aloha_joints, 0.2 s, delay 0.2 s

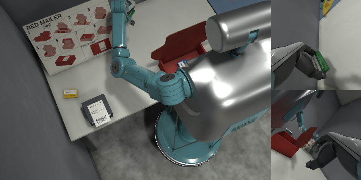R joints -23 53 14 104 144 -71 -101, 318 -282 917, 22 74 -64, 18 62 77, 68, tips 15 5 124, 21 88 125, 4 88 125. L joints 54 21 -31 75 49 -71 -35, 629 170 894, 17 12 -98, -58 82 0, 80, tips 15 -2 125, 21 -98 127, 4 -96 125. Torso joints 301. Base. Camera -187 498 2122, 31 -14 -94, -42 -91 0
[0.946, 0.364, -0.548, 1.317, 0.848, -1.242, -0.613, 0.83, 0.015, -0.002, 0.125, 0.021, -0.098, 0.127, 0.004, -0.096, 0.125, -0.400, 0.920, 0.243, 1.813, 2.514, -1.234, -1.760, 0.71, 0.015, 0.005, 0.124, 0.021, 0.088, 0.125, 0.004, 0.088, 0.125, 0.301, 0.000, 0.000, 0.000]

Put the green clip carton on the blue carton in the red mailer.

[0.956, 0.365, -0.545, 1.325, 0.851, -1.259, -0.606, 0.67, 0.015, -0.024, 0.124, 0.021, -0.088, 0.128, 0.004, -0.084, 0.125, -0.400, 0.920, 0.243, 1.814, 2.514, -1.233, -1.759, 0.71, 0.015, 0.004, 0.124, 0.021, 0.088, 0.125, 0.004, 0.089, 0.125, 0.301, 0.000, 0.000, 0.000]
